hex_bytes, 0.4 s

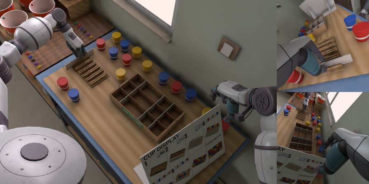R 324 780 440, 0 100 0, -37 0 93, 48, tips 22 11 153, 22 104 155, 8 55 93. L -326 1107 964, 8 99 -6, -81 10 57, 2, tips 21 -42 153, 24 -75 155, 9 -54 93. Camera 1169, 2 84 54, 100 -2 0

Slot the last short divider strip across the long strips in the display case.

801800800800800800982800800800800800800800800800801800800800800800FFF7FF7B280280682A80C800800800
